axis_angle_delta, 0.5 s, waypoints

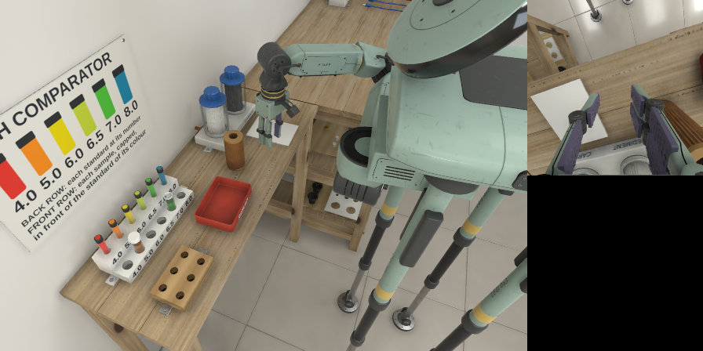R 493 -158 82, 2 0 -100, 44 90 1, 43. Base. Camera 289 616 767, 19 -65 -73, -96 -27 -1

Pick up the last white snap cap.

position: -2.0 -19.0 -2.3; rotation: 0.01 0.15 -0.99 7.1
